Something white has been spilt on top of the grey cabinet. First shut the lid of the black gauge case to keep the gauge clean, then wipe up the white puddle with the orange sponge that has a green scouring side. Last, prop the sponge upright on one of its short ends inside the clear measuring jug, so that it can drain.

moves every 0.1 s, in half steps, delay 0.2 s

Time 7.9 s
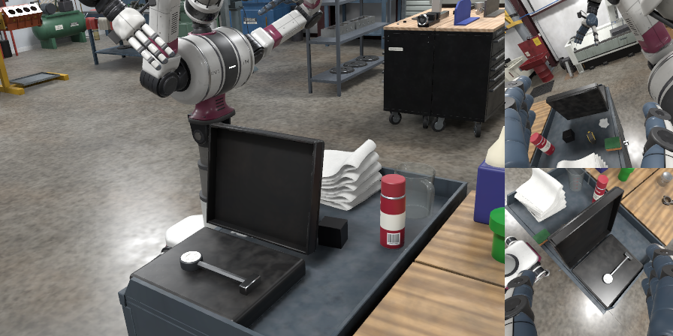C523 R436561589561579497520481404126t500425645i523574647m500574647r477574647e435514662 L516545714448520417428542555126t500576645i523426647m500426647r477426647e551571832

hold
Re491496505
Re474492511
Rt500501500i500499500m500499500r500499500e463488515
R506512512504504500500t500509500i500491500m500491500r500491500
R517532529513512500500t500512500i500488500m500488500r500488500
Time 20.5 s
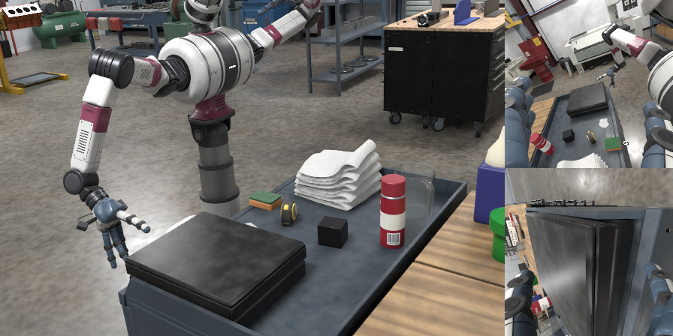C523 R408673552563562453446578532126t500424645i523602629m500574646r477602629e399567604 L516545714448520417428542555126t500576645i523426647m500426647r477426647e551571832

R498500501e441492521
Re444496522
Re447500523
Re448504522
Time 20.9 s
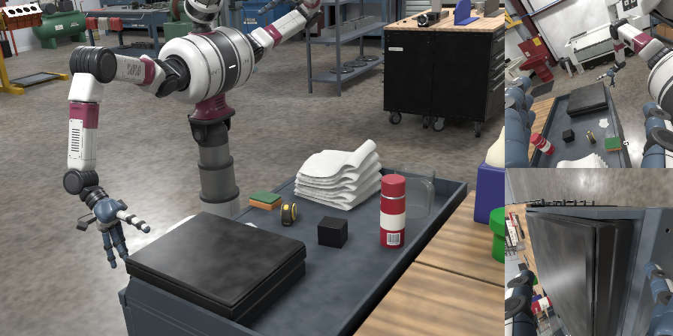C523 R407673552563562453446578532126t500424645i523602629m500574646r477602629e386565608 L516545714448520417428542555126t500576645i523426647m500426647r477426647e551571832

Re453504522
R503492505500496504500t500509500m500491500
R506478515500490513500t500512500m500487500
R515458524499480525500t500511500m500488500e562432502
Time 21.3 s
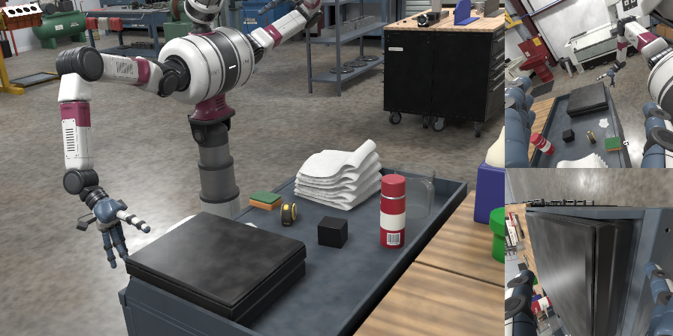C523 R408673552563562454446578531126t500424645i523602629m500574646r477602629e375565613 L516545714448520417428542555126t500576645i523426647m500426647r477426647e551571832

R522444534498470535500t500509500m500489500e606412502
R538442539499464541500t500508500m500495500e638412506
R559450540499464541500t500507500m500495500e641424516
R579464536499462541500t500502501i500499501m500489501r500499501
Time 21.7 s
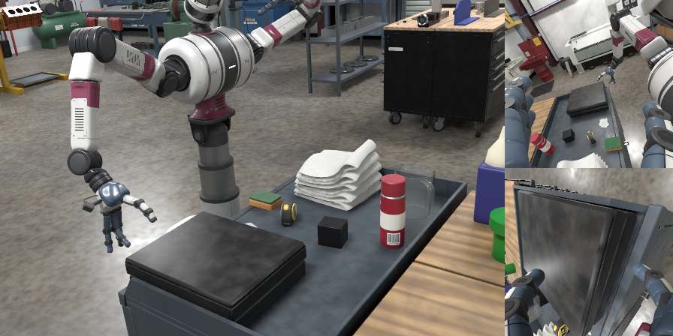C523 R411664558556574462427565520103t500438646i523602629m500558647r477602629e386553614 L516545714448520417428542555126t500576645i523426647m500426647r477426647e551571832

R596474534500462543500t500497499i500501500m500498500r500501500
R607482533500464543500t500501499
R613484532499464541500t500503500i500500501m500497500r500500501
R617490539496464540500t500513501i500495504m500481500r500495504
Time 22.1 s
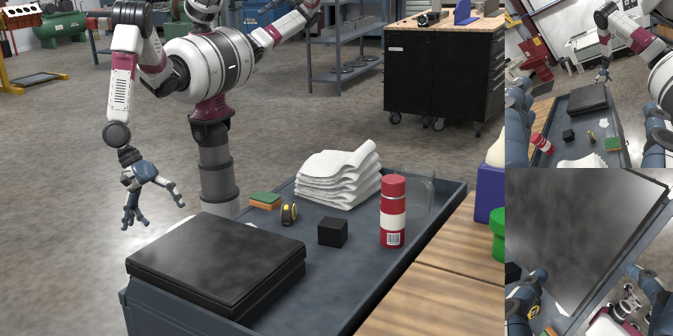C523 R428657566539589474408539497094t500440646i523603629m500552647r477603629e415539619 L516545714449521417428543555126t500576645i523426647m500426647r477426647e551571832

R616496551492464538500t500502500i500499500m500502500r500499500
R609506563490466532500i500502498r500502498
R599518575486468525500i500504496m500512499r500504496
R579526574483474515500t500498499
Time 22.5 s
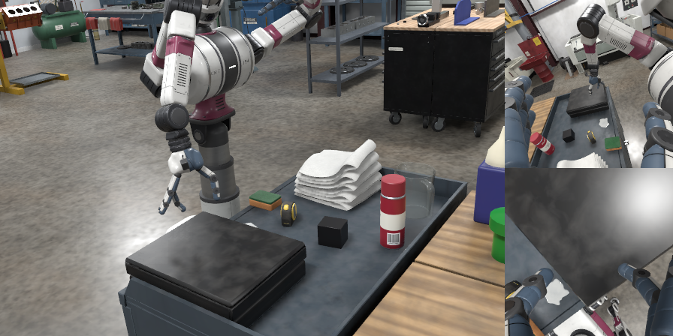C523 R452656575517596477405510471082t500446646i523598633m500546648r477598633e447536632 L516545714449520417428542555126t500576645i523426647m500426647r477426647e551571832

R547528566487484509500i500504496r500504496e415476461
R531524556488488504500i500504496r500504496e380492424
R534520548488488499500i500504496r500504496
R542528560483488497500
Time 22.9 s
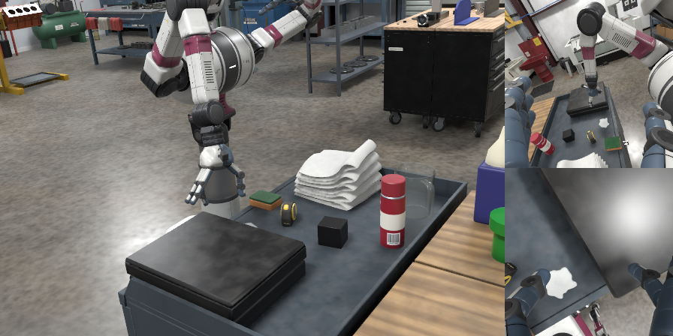C523 R466661590510595470410495456093t500444645i523598633m500555647r477598633e450533637 L516545714448520417428542555126t500576645i523426647m500426647r477426647e551571832

R550542585479486499500
R555548598476482497500
R556550601473480496500i500504496r500504496
R555550602472480494500
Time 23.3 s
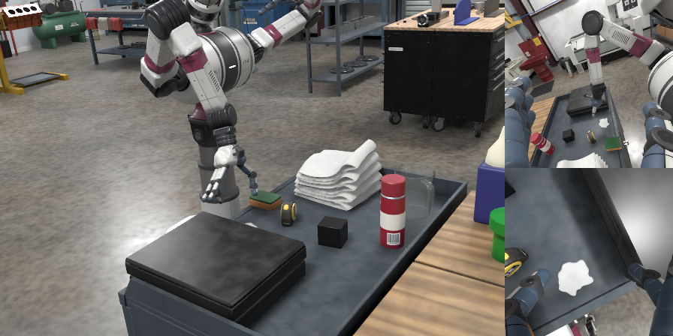C523 R476668605514590458416489448093t500444645i523598633m500555647r477598633e438540623 L516545714448520417428542555126t500576645i523426647m500426647r477426647e551571832

R553550603474480493500
R543548602477480489500e630594552
R530542599478478484500i500504496r500504496
R519536594483474480500
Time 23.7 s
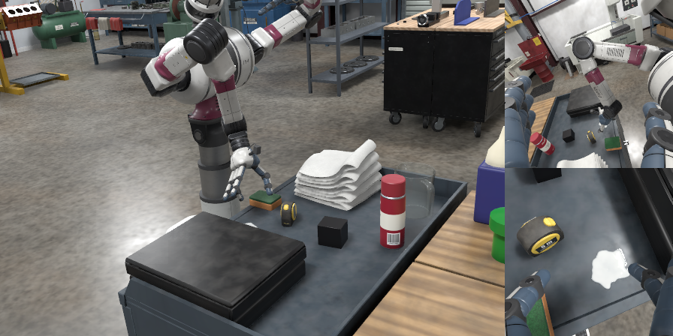C523 R488678626524579444423481439094t500444645i523598634m500555647r477598634e462558623 L516545714448520417428542555126t500576645i523426647m500426647r477426647e551571832

R512532590485472474500
R506526578487476475500
R504518561490482480500r500504496
R503512537494488488500i500504497
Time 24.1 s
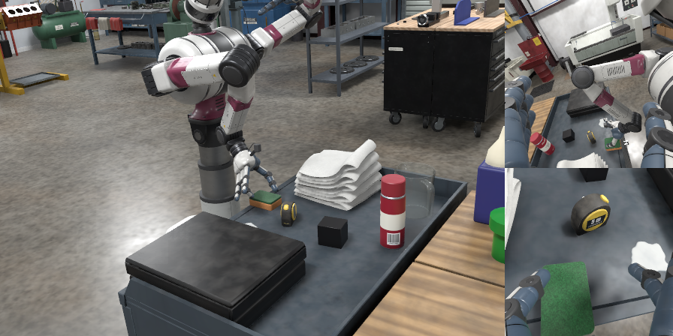C523 R492685646546567441432483428094t500444645i523597634m500555647r477597634e483579636 L516545714448520417428542555126t500576645i523426647m500426647r477426647e551571832

R501506515496494493500
hold
Ri500504496r500504497
hold
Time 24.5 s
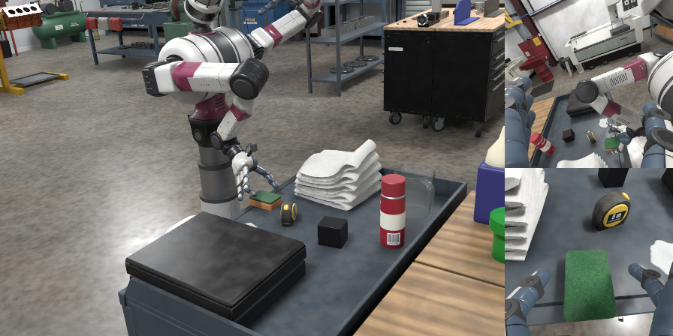C523 R493687653555560442436486424094t500444645i523599632m500555647r477597634e489592643 L516545714448520417428542555126t500576645i523426647m500426647r477426647e551571832

R499508498503498501500t500508500m500491500r500505495
R496524497508498503500t500512500m500488500
R495534496511498503500m500488500
R495538496513498504500t500508500m500488500
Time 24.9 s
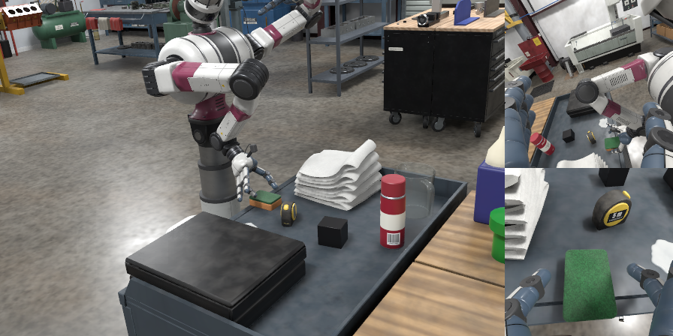C523 R493689653555561444437487423086t500447645i523599633m500551647r477599632e489592643 L516545714448520417428542555126t500576645i523426647m500426647r477426647e551571832

R496530497511498503500m500488500
Rt500505500m500488500
R500502500t500506500m500488500
Rt500510500m500494500
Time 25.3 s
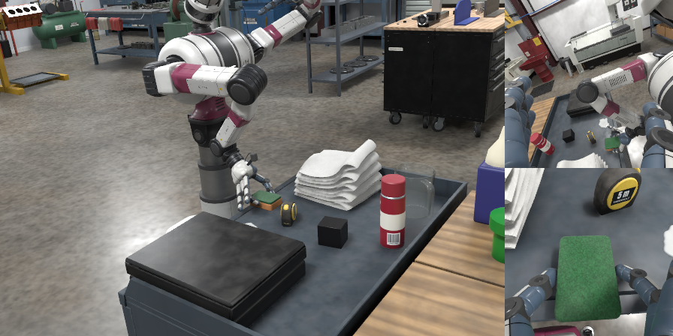C523 R492696652555567449438491422063t500455645i523599633m500536647r477598633e487595640 L516545714448520417428542555126t500576645i523426647m500426647r477426647e551571832

Rt500511500m500495500
Rt500512500m500494500
Rt500512500
Rt500501499m500498499
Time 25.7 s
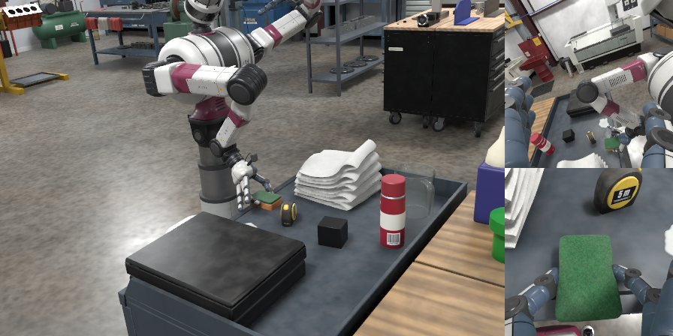C523 R492696652555567449438491422053t500462645i523599633m500532647r477598633e487595640 L516545714448520417428542555126t500576645i523426647m500426647r477426647e551571832

Rt500511497i500503498m500480494r500503497
Rt500522493i500499500m500464486r500501500
Rt500531489i500496503m500455479r500497502
Rt500529490i500494505m500462481r500495504
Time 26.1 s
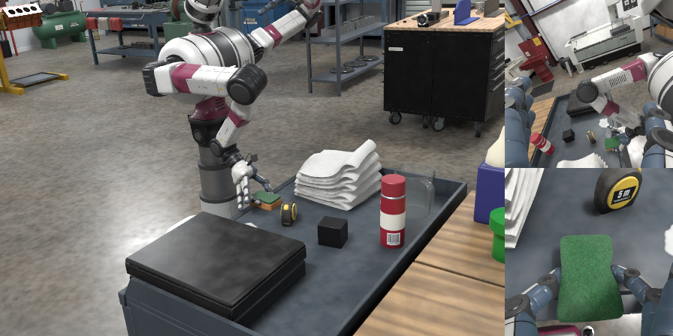C523 R492695652555567449438491422043t500466645i523599632m500527646r477598634e487595640 L516545714448520417428542555126t500576645i523426647m500426647r477426647e551571832

Rt500522493i500494505m500473488r500494505
Rt500515496i500493505m500483494r500493505
Rt500509499m500490498
Rt500506500i500496503m500493499
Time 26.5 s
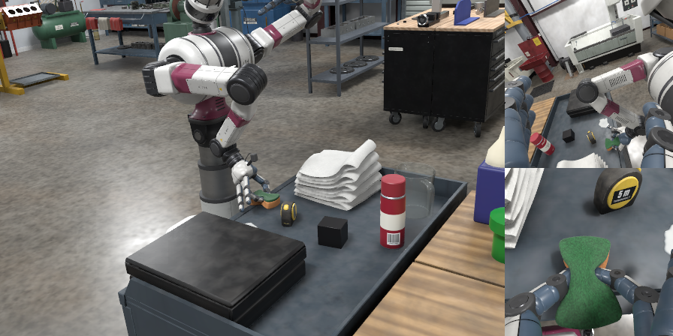C523 R492695652555567449438491422016t500478642i523593637m500512642r477593637e487595640 L516545714448520417428542555126t500576645i523426647m500426647r477426647e551571832

Rt500505500i500495503m500494499r500496502
Rt500505499i500497502m500495498
Rt500504499i500501499m500495498r500498501
Rt500504499m500495498
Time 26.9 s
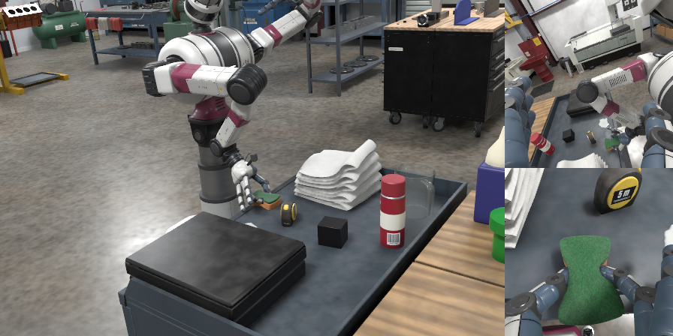C523 R492695652555567449438491422026t500475645i523587641m500518646r477587641e487595640 L516545714448520417428542555126t500576645i523426647m500426647r477426647e551571832

Rt500503500i500504497m500494499r500503498
Ri500504497m500494499r500506496
R499492498500506500500t500504499i500505496m500494499r500508495
R498474496500516500500t500504499i500506496r500508495
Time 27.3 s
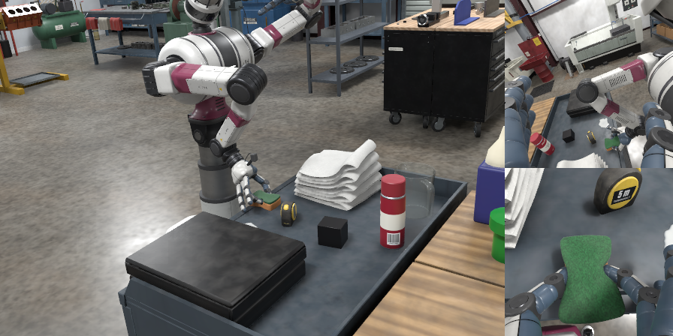C523 R492695652555567449438491422033t500472645i523590639m500523647r477587641e487595640 L516545714448520417428542555126t500576645i523426647m500426647r477426647e551571832

R489470479500526500500i500506496m500493498r500506496
R474480453500534500500i500504497r500504497
R463492431500536500500i500503498m500493498r500504496e470484459
R458498427500536500500i500503498e466488456
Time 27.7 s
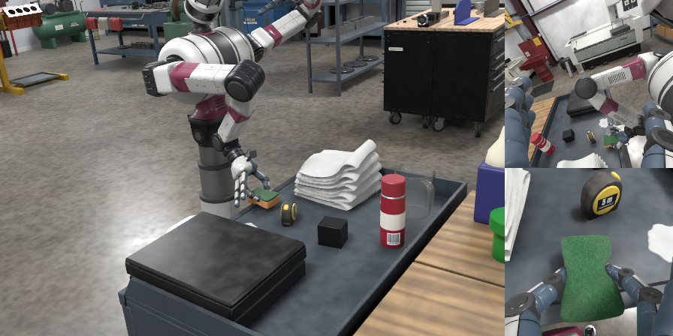C523 R490691649547567442428491431036t500471646i523597634m500525648r477596635e486591638 L516545714448520417428542555126t500576645i523426647m500426647r477426647e551571832

R458498427500538500500r500503497
R458498427500538500500i500502498
R459498424500538500500r500505496
R459498424498538501500
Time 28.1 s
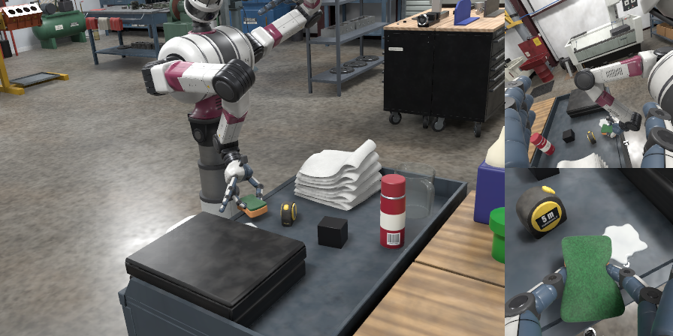C523 R481690633530567432412492453037t500471646i523599633m500526648r477596635e478588628 L516545714448520417428543555126t500576645i523426647m500426647r477426647e551571832

R460498426498538501500
R460498426500538500500
R468504442500536500500
R484516468500530500500
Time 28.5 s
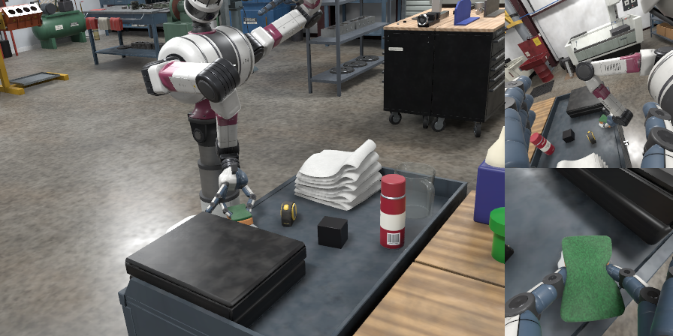C523 R472690617510567426403491479037t500471646i523598633m500526648r477600631e468585618 L516545714448520417428542555126t500576645i523426647m500426647r477426647e551571832

R495518491501520502500
hold
R500502500500502500500
hold
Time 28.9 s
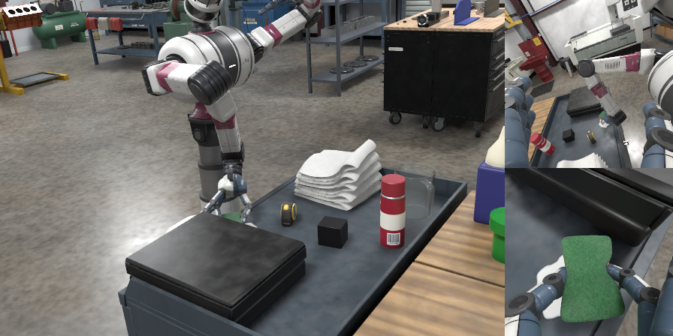C523 R468692611495567426400491498037t500471646i523598633m500526648r477601631e462585614 L516545714448520417428542555126t500576645i523426647m500426647r477426647e551571832

hold
hold
R508514498
R516526496
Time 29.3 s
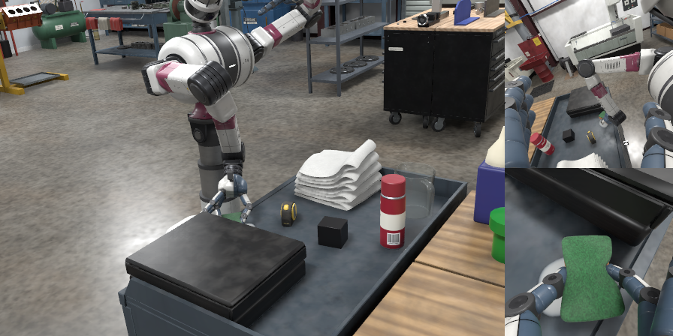C523 R468693611495567426400491499037t500471646i523598633m500526648r477601631e462585614 L516545714448520417428542555126t500576645i523426647m500426647r477426647e551571832

R525520496
R529508496
R533502499
R534502501t500504499
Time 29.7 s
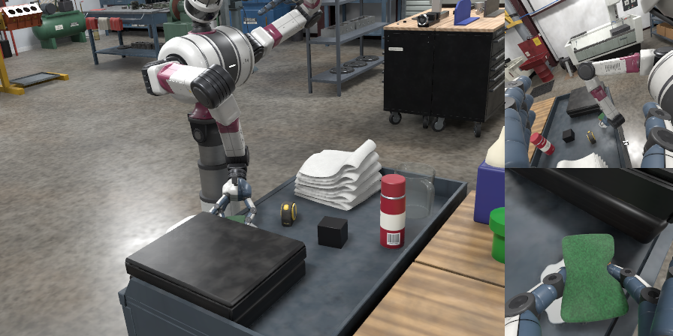C523 R471696610495567426400491499038t500471646i523598633m500527648r477601631e464588615 L516545714448520417428542555126t500576645i523426647m500426647r477426647e551571832

R534502501
R532502501
R528500506
R523500511
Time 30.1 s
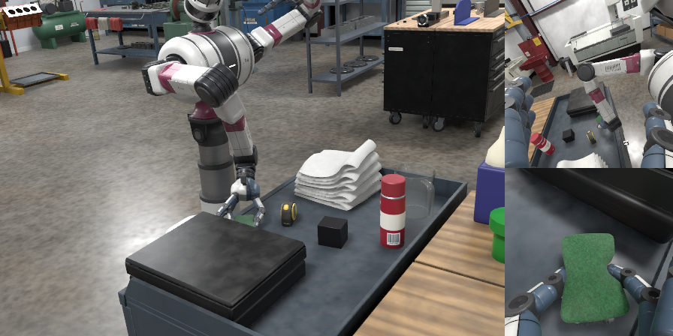C523 R478696610495567426400491499038t500471646i523598633m500527648r477601631e466588617 L516545714448520417428542555126t500576645i523426647m500426647r477426647e551571832

R517502511
R510502511
R501500511
R490500512
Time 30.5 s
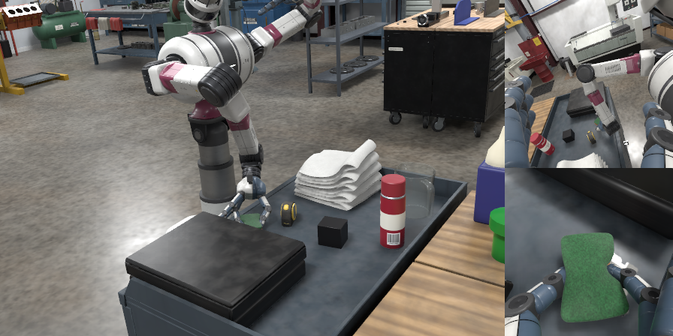C523 R482696612495567426400491499039t500471646i523598633m500527648r477601631e469588619 L516545714448520417428542555126t500576645i523426647m500426647r477426647e551571832

R478502509
R471502506
R468500503
R466500499
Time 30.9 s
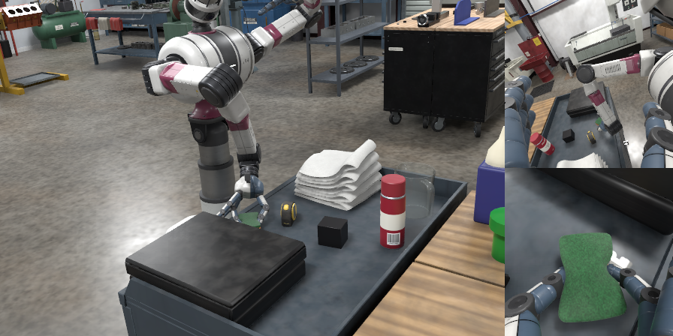C523 R480696614495567426400491498039t500470646i523598633m500527648r477601631e469589619 L516545714448520417428542555126t500576645i523426647m500426647r477426647e551571832

R467500497
R469500496
R475492495
R481482494
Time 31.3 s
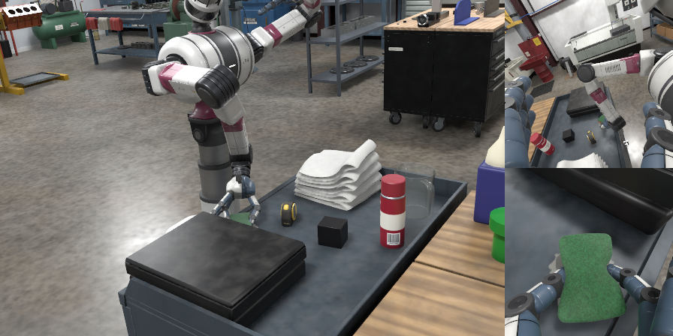C523 R473696614495567426400491498039t500470646i523598633m500527648r477601631e467589617 L516545714448520417428542555126t500576645i523426647m500426647r477426647e551571832

R491486496
hold
hold
R502490499505508493500
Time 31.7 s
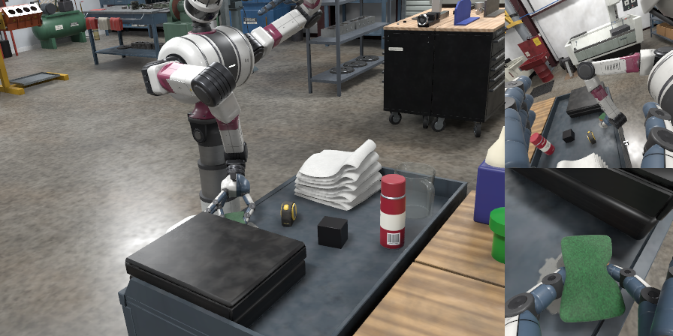C523 R470694613495567426400491498039t500470646i523598633m500527648r477601631e465587615 L516545714448520417428542555126t500576645i523426647m500426647r477426647e551571832

R499480498513516486500
R498472496520522478500
R498468496527528473500
R499464498530530471500
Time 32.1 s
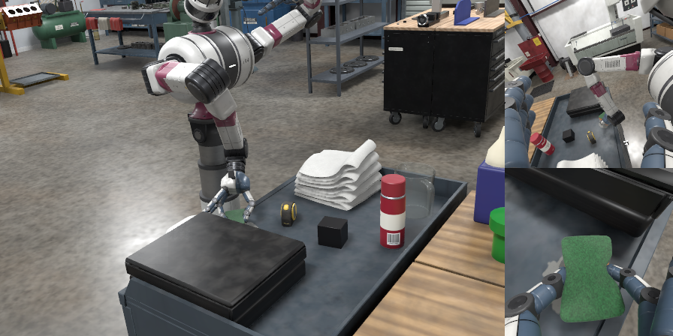C523 R470691613494572431400498506039t500470646i523598633m500527648r477601631e461584613 L516545714448520417428542555126t500576645i523426647m500426647r477426647e551571832

R501464497529530469500
R504468498529530469500
R506474499529530469500
R512482501529530469500
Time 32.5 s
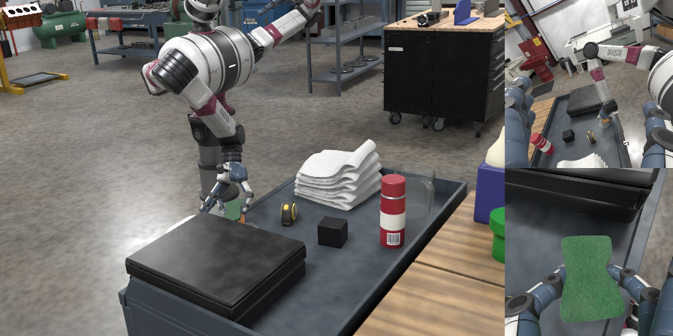C523 R470684613499586448406516529039t500470646i523598633m500527648r477601631e441574605 L516545714448520417428542555126t500576645i523426647m500426647r477426647e551571832

R516490501530532471500
R519494502530532471500
R520496503529530469500
R520498503529530469500
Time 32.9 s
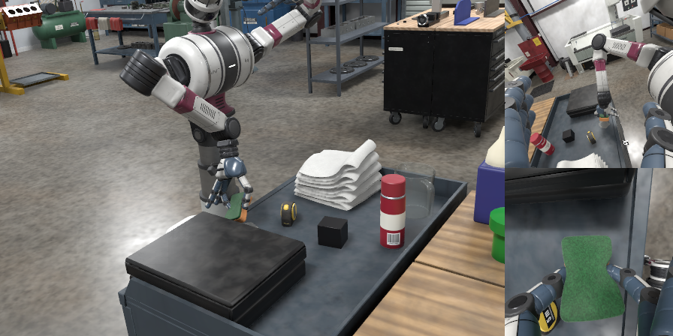C523 R473681613509594467420526554039t500470646i523598633m500527648r477601631e420572601 L516545714448520417428542555126t500576645i523426647m500426647r477426647e551571832

R520498503529530469500
R520498503529530469500
R520498503529530469500
R520498503529530469500
